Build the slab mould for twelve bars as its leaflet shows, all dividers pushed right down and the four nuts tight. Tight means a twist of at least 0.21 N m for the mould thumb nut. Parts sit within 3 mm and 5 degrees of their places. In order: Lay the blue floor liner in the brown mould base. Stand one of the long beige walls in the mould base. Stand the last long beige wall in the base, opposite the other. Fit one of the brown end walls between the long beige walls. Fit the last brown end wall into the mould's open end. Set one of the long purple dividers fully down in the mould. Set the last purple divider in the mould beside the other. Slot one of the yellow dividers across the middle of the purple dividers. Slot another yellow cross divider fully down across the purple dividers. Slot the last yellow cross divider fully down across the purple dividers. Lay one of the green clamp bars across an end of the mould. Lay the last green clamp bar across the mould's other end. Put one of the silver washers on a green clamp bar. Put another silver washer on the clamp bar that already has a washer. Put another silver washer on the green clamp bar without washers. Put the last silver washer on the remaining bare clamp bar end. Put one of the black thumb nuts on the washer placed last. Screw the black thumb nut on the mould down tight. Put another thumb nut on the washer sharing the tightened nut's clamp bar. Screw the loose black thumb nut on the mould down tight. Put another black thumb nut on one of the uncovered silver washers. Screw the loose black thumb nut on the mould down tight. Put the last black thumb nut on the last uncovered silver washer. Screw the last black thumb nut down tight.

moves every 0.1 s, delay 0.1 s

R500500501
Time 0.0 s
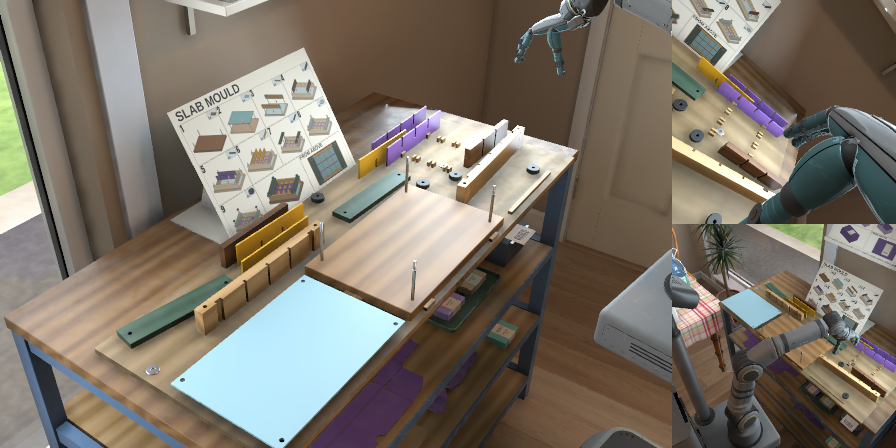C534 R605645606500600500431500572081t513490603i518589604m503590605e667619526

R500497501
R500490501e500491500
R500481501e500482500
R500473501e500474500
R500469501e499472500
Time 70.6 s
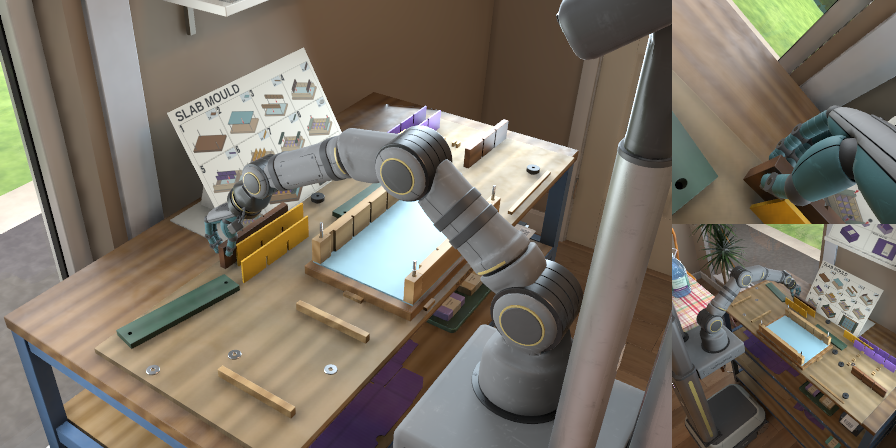C534 R447707532500600500418500557010t513528604i518551605m503551605e528630476

R487500483
R484500480
R483500478
R483500477
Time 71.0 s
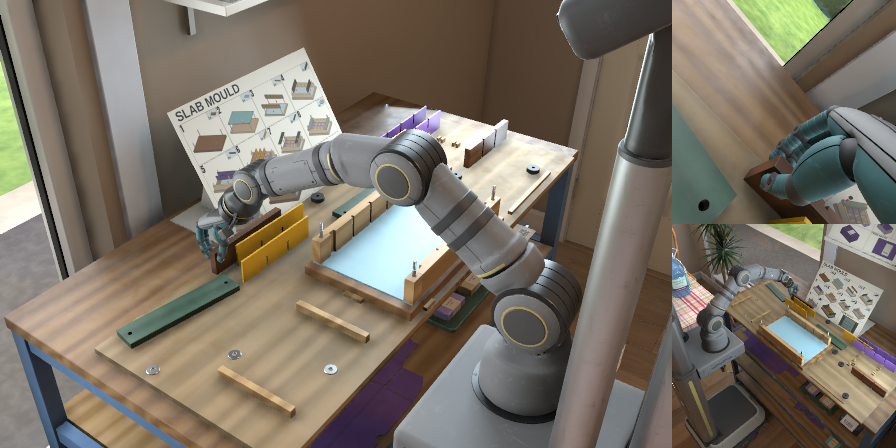C534 R443707526500600501418500557010t513528604i518551605m503551605e525630472

R483500477
R483500478
R484500479
R486499482
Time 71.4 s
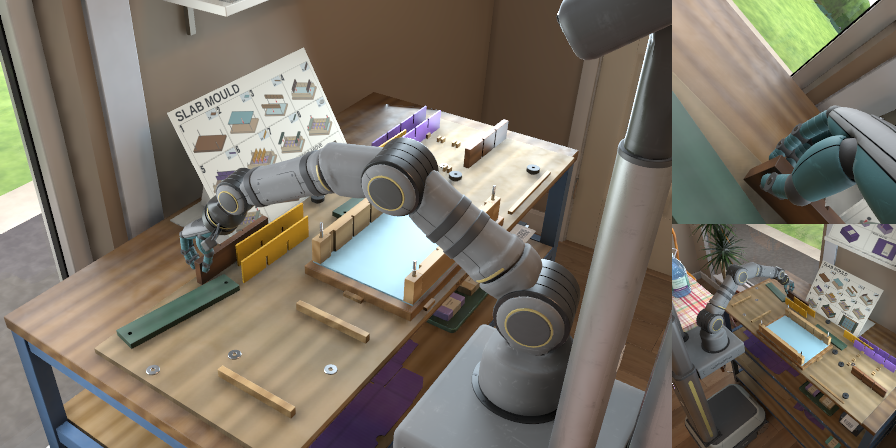C534 R437707520500600500418500557010t513528604i518551605m503551605e523631469

R489500486
R493500491
R496500495
hold
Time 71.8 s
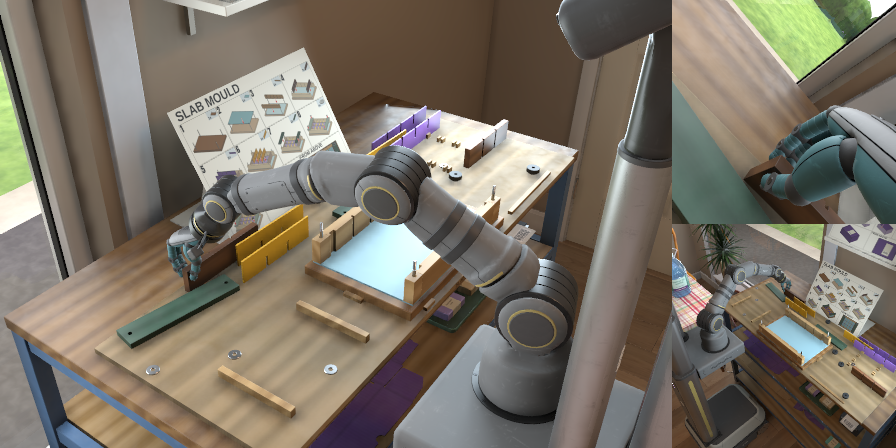C534 R433707514500600500418500557010t513528604i518551605m503551605e520633466

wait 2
Rt501505498i499497499
Rt500502500i500499500m500499500
Rt500499500i500501500m500501500
Rt500499500m500502500
Rt500498500i500502500m500502500
R501499501t500498500i500503500m500503500
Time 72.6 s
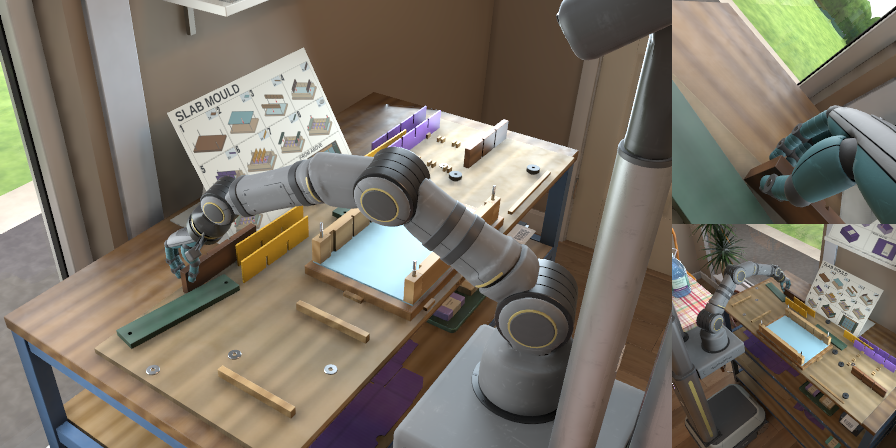C534 R433707514500600500418500557013t513527605i518553605m503552605e520633466

Rt500494500i500506500m500506500
Rt500494500i500505500
Ri500503500
hold
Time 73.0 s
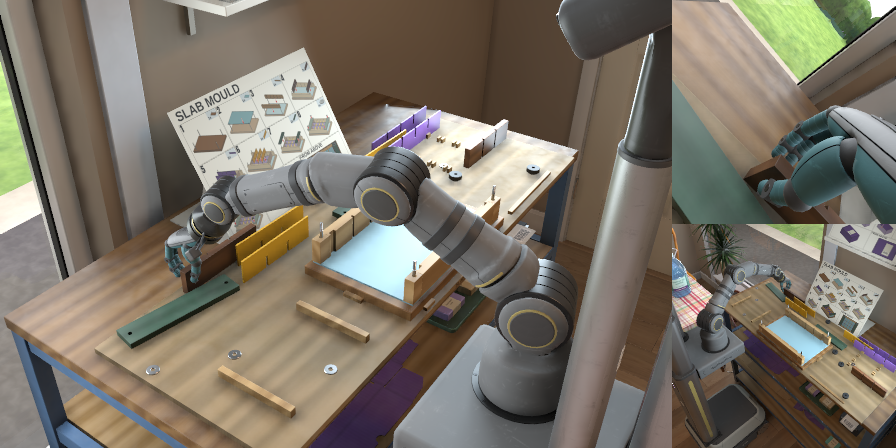C534 R433707514500600500418500557024t513522605i518558605m503558605e520632466

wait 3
R500496500
R500490500
R500481501
R502474502
